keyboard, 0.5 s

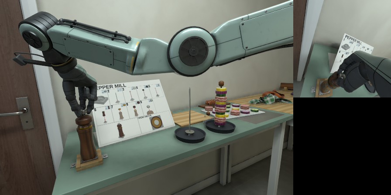R -236 126 484, 0 100 0, 17 0 98, 12, tips 21 41 148, 31 71 149, 7 74 149, -13 51 68. Base. Camera 325, -1 19 98, 100 6 0

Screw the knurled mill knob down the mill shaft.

> r6 e1 x12 thumb -1 0 1
